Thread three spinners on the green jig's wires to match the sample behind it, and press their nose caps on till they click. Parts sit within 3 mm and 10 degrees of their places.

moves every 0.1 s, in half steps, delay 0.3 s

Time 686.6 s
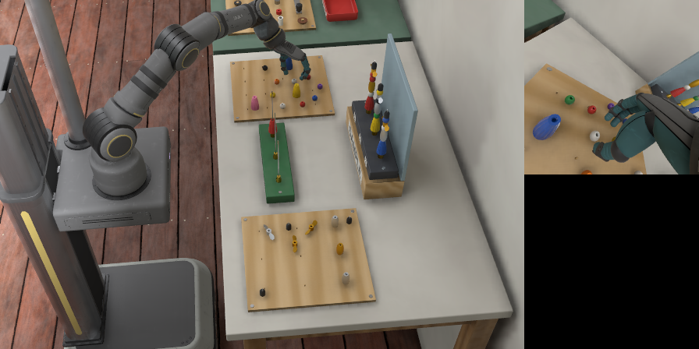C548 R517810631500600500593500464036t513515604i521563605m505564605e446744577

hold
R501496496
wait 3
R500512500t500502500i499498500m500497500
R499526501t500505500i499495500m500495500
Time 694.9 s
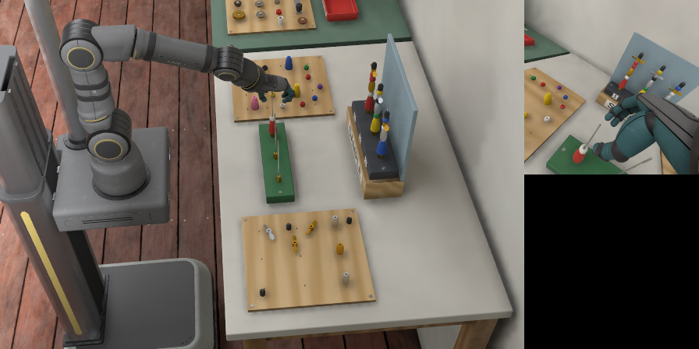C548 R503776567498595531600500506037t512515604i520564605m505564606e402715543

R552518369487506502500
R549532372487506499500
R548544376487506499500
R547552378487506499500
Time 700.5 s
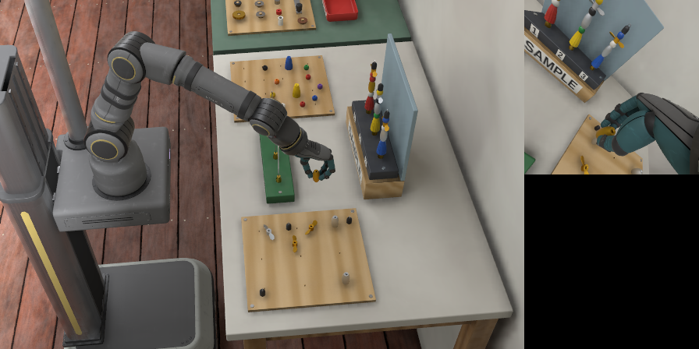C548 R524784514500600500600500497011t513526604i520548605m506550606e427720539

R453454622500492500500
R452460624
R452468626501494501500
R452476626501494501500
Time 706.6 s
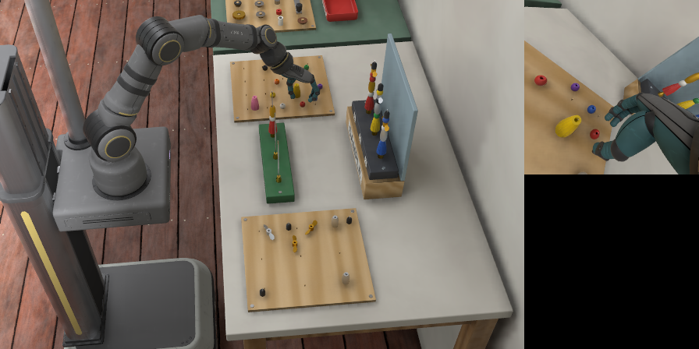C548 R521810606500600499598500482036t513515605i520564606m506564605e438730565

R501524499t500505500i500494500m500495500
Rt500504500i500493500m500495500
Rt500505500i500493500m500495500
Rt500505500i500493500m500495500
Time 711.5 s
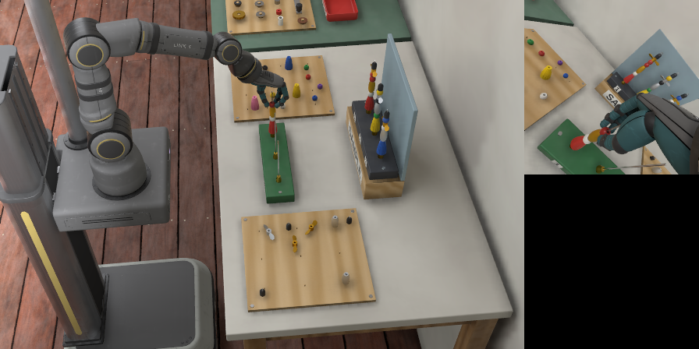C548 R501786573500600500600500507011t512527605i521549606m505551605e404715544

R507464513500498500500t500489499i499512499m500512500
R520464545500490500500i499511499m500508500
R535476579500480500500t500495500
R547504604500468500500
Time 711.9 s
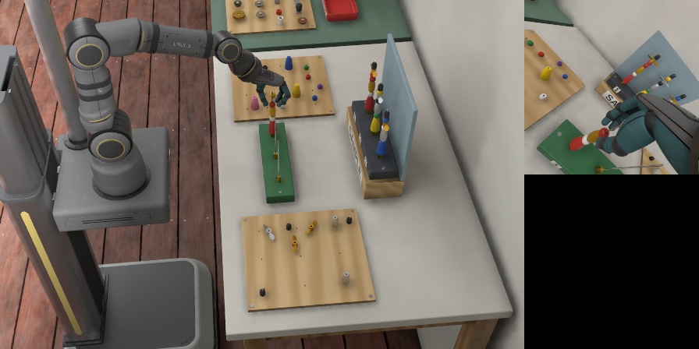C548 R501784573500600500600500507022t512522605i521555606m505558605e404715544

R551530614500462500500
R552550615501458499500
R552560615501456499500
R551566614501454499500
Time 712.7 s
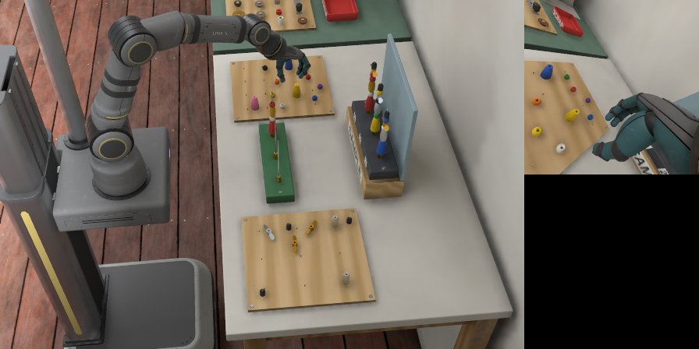C548 R514789603500600499591501540037t512515605i520564605m505564605e426720552

R547570604503458500500
R538558584503464500500
R529542562501474499500
R517524534501484499500
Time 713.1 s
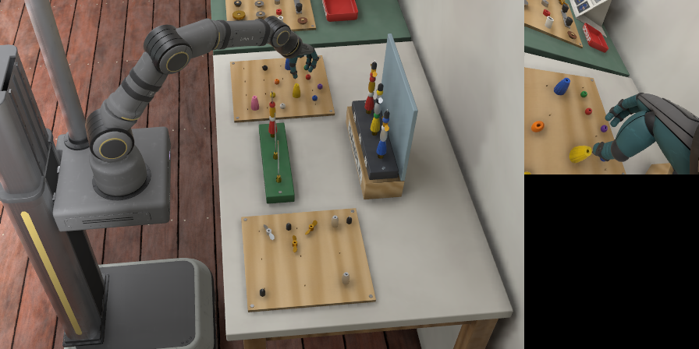C548 R523803624500600499576501565037t512515605i520564605m505564605e443731558

hold
hold
hold
hold
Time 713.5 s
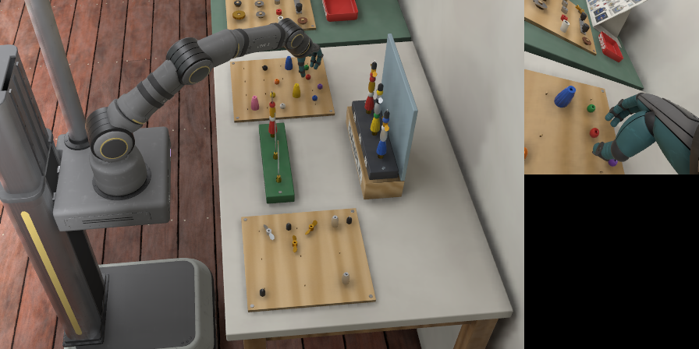C548 R528810635500600500566500575037t512515605i520564605m505564605e453745564

hold
hold
R499496499
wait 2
R500498500
hold
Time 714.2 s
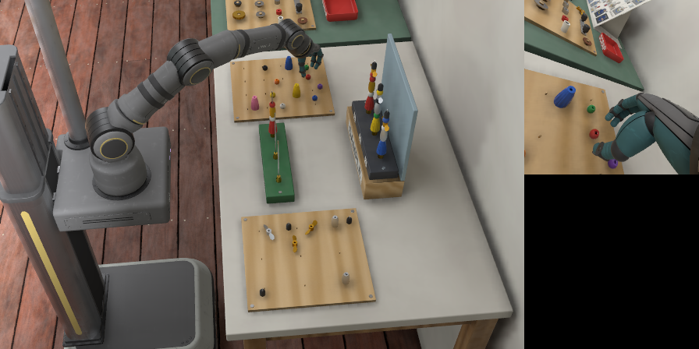C548 R528810635500600500565500576037t512515605i520564605m505564605e454745564

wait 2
R499514501t501508500i500496500m500495500
R497528503
R497536503i500496500m500495500
R499534501t500506499i500496500m500495500
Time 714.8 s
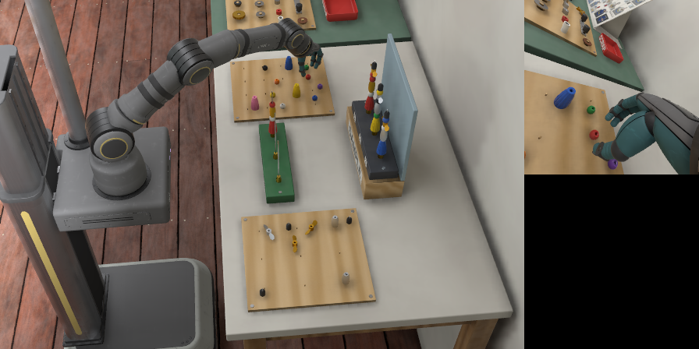C548 R528809635500600500565500576037t512515605i520564605m505564605e454745564

R499524499i500496500m500495500
Rt500504500i500496500m500495500
Ri500496500m500495500
Rt500503500i500496500m500495500
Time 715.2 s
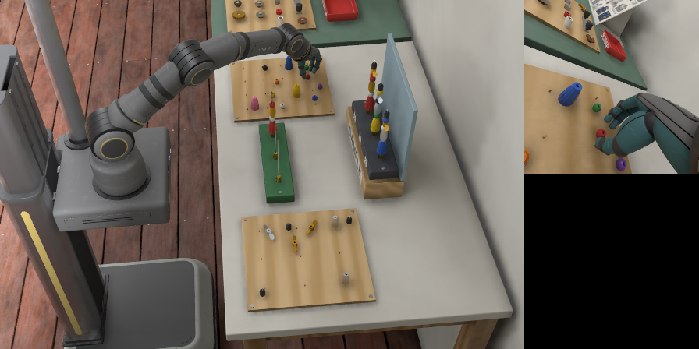C548 R527814636500600500565500576023t513523605i520559605m505558605e455747565

R501498499t500504500i500496500m500495500
Rt500504500i500496500m500495500
Rt499499500i500496500m500500499
Ri500496500
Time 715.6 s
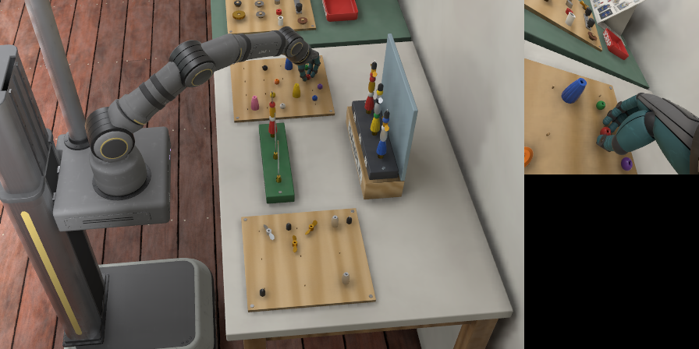C548 R527816636500600500565500576014t513527605i520554605m505552605e455747565

Ri500496500m500501499
Ri500495500
Ri500495500
Rt501505499i500500499m500499500
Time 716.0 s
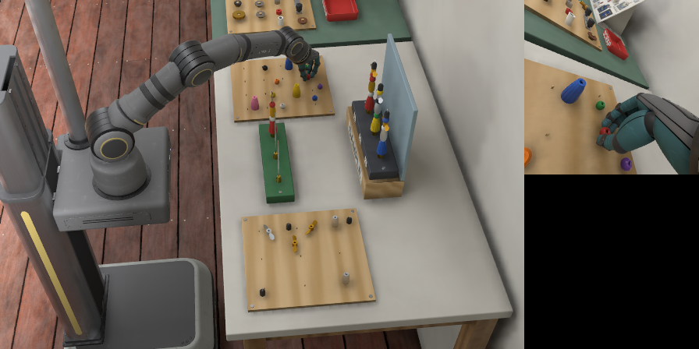C548 R527816636500600500565500576012t513526605i520550605m506551605e455747565

R500490497
R500474497500502500500t501506499i500501500
R494450486500508500500t501504499i499499500
R485424463500520500500i499497499m500498499
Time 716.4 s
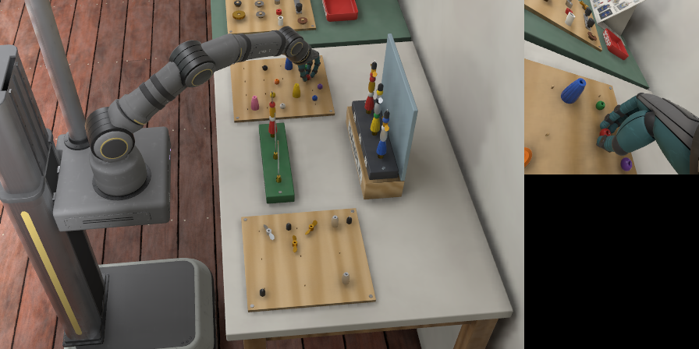C548 R527816636500600500565500576011t512526605i520546606m506551605e455747565

R475408439500528500500i499497499
R468400421500534500500
R464404411500536500500
R459406407500536500500
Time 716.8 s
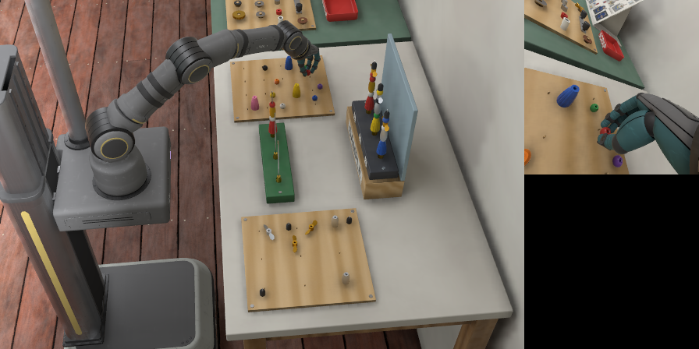C548 R527811635500600500567500574009t513528604i520549606m506551605e452743564

R459410404500536500500
R459414402499536501500
R458418397499536501500
R455424394499536501500
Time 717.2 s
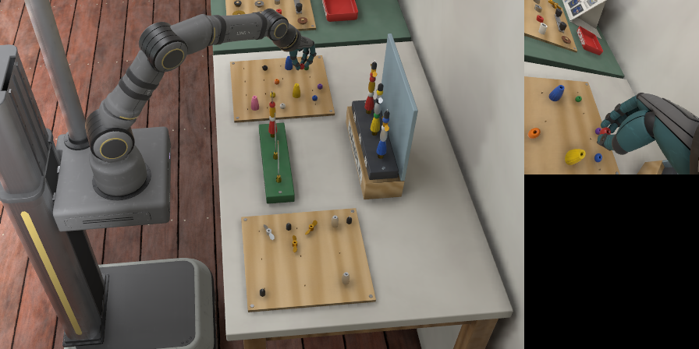C548 R521793620501600500582499558009t513527604i520548605m506551605e439728558

R453432390499536501500
R452442386499536501500
R452456383499536501500
R450470382499536501500
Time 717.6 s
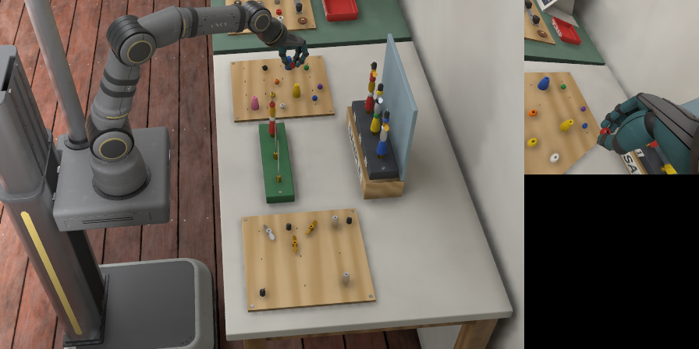C548 R515781606501600500591499542009t513527604i520548605m506551605e424719551

R456484393500532500500
R464496414500526503500
R477500444500516503500t499503500
R490502470
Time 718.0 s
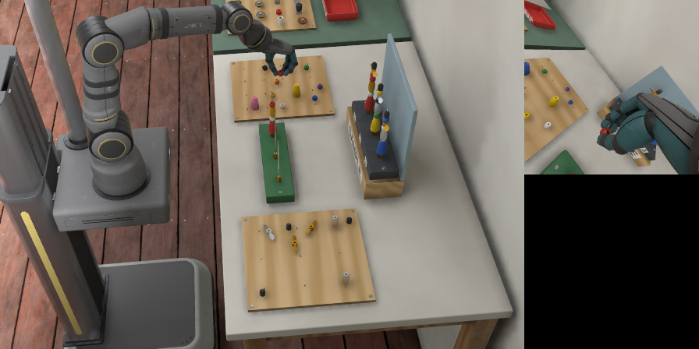C548 R505771584501600500598499519009t513527604i520548605m506551605e408716546

hold
hold
hold
hold
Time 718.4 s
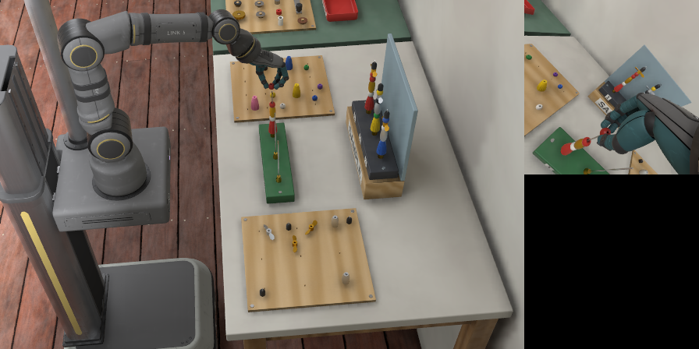C548 R500771573500600500600500508010t512527605i520548605m506551605e401716543

hold
Rt501504499i500499500
R503502500
hold
hold
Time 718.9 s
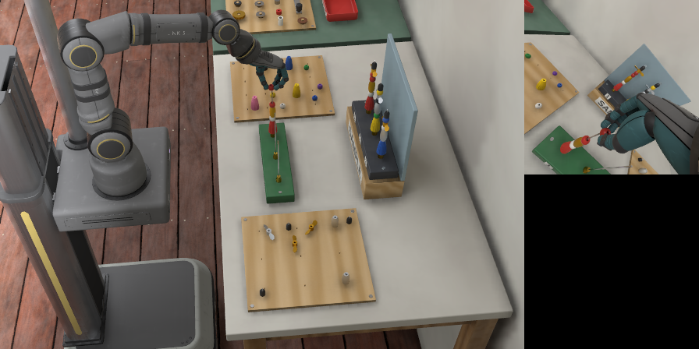C548 R500771572500600500600500507009t512527605i520548605m506551605e401716543

hold
R500506500
R501516501
R501530501
R503540500
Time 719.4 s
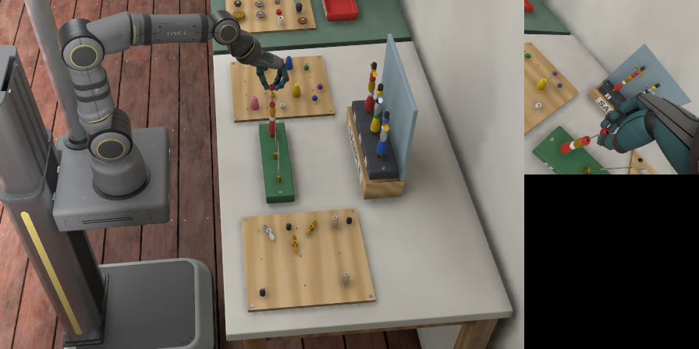C548 R501771573500600500600500508009t512528605i520548606m506551605e401716543

R501546499
R501546499
R501532499
R501516499
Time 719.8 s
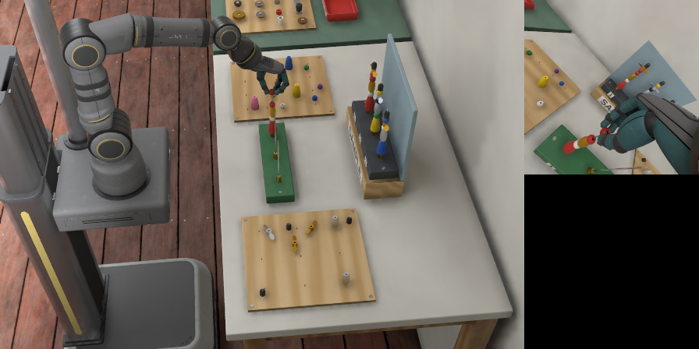C548 R501776573500600500600500508009t512528605i520548606m506551605e402715544

hold
hold
hold
R501500499t501502499m500499500
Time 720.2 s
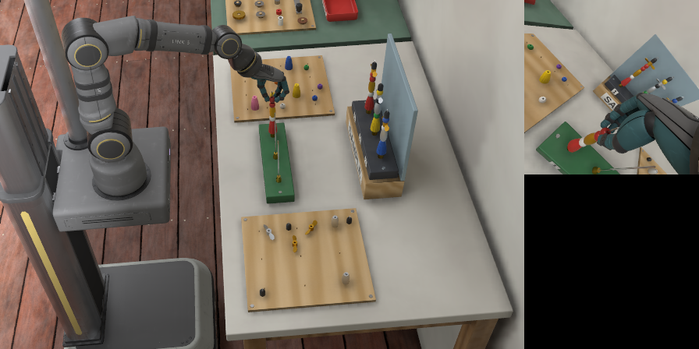C548 R501781573500600500600500508009t512528605i520548606m506551605e403715544

R501502499t500499500i500499500m500499500
Ri500501500m500501500
R501502499t500498500i500502500m500502500
R501500499t500498500i500503500m500503500
R501494496t500497500i500504500m500503500
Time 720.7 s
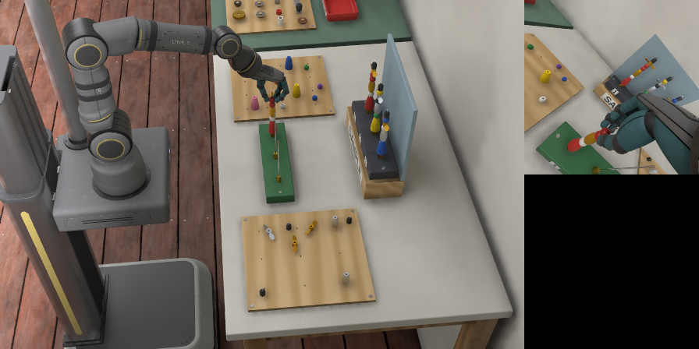C548 R501781573500600500600500508010t512527605i520548606m506551605e403715544

R503482489t500493500i500510500m500508500
R504470473t500491500i500512500m500510500
R508466438500502500500m500507500
R510468404t501496499
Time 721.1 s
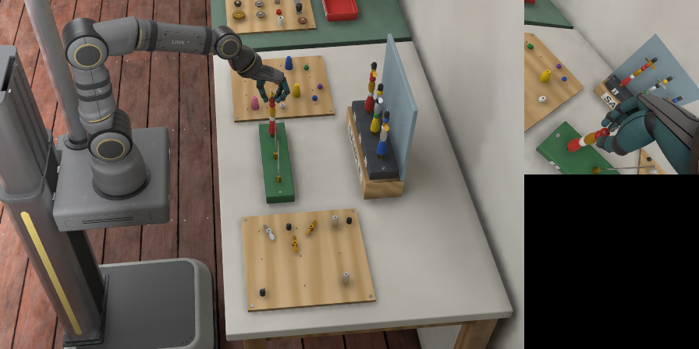C548 R501781573500600500600500508017t512524605i520552606m506554605e403715544

R515476378500504500500
R517484365
R518494361500504500500
R517502360499504499500
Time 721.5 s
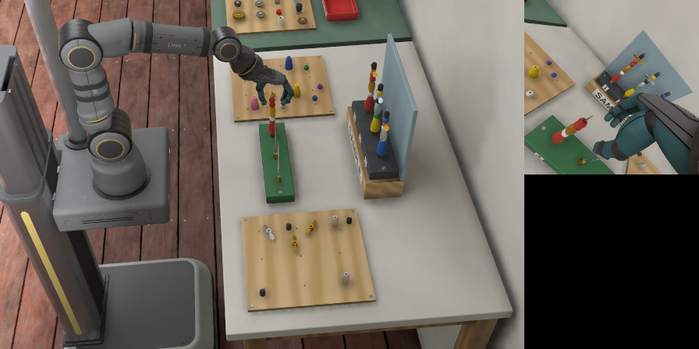C548 R502777565500600500600500507033t512516605i520562606m506562605e401716543

R517512363499506499500i500499499
R515524364t500501500
R515538367500504500500
R517550371500504500500
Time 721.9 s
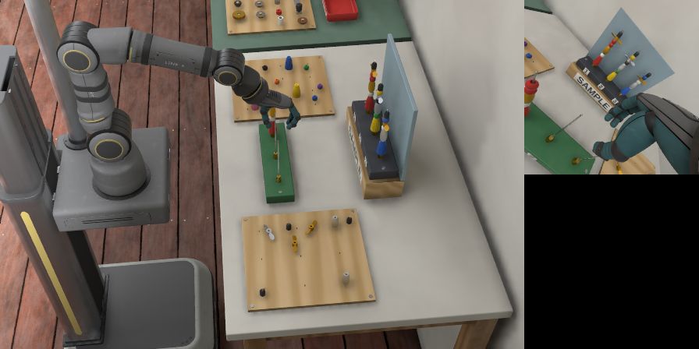C548 R505775542500600500600500505034t513516604i520563606m506562605e401716541

R515562375500506500500
R515572381
R514582388499504499500
R513590395499504499500
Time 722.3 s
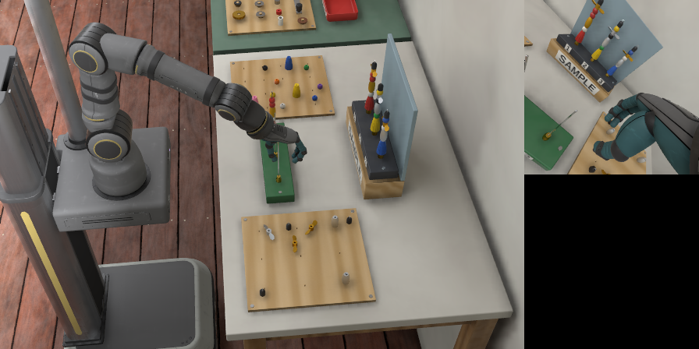C548 R507780519500600501600500502033t513517604i520562605m506562605e409716540

R512596402497506500500
R510596409
R509582428499504499500
R506562448
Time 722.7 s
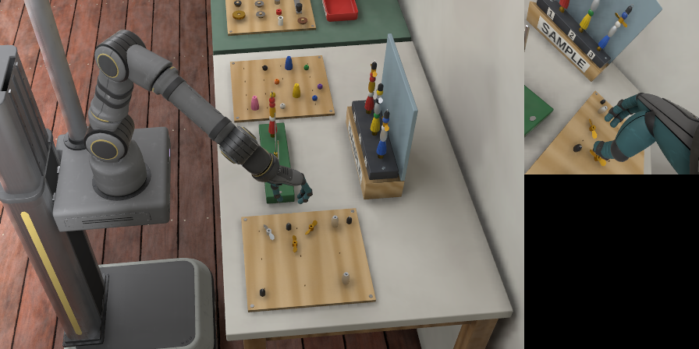C548 R510793500500600501600500500033t513517604i520562605m506562605e423719537

R504534470
R501516487
hold
hold
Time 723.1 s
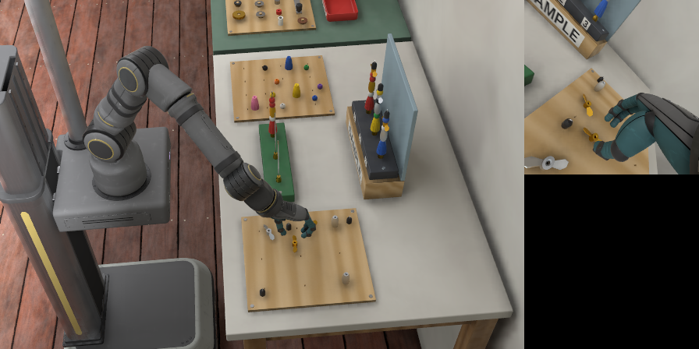C548 R511809486501600500600499497033t513517604i520562605m506562605e434724531

hold
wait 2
R503512503500498503500t500502500i500499500m500497500
R504526507500496503500t500504500i500497500m500495500
R504536507
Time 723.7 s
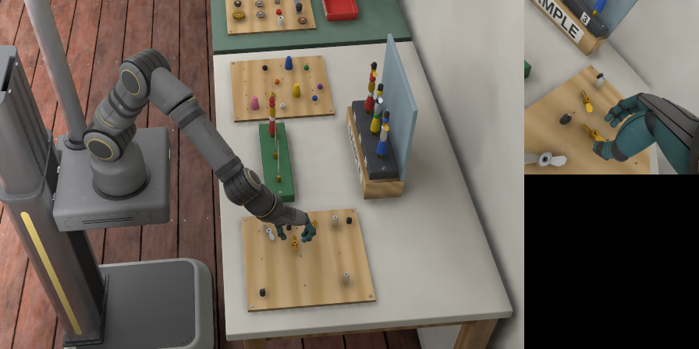C548 R512810485501600500600499497033t513517604i520562605m506562605e435725530

R503536503t500504500i500496500m500495500
R500524500500498500500m500495500
R500512500t499503500i500497500m500495500
Rt499503500i500497500m500495500
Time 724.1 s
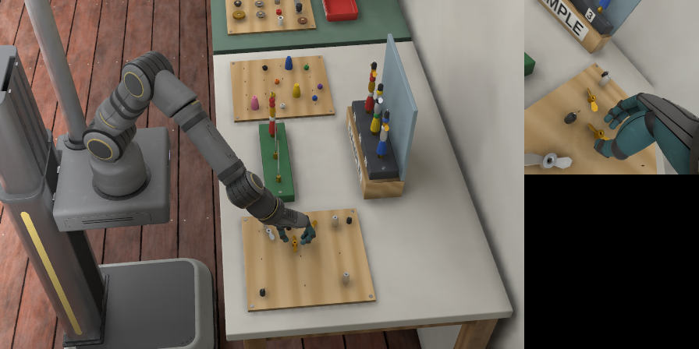C548 R512814486500600500600500499026t513520604i520559605m506558605e436726529

Rt500503500i500497500m500495500
Rt500503500i500497500m500495500
Rt500503500i500497500m500495500
Rt500504500i500497500m500495500
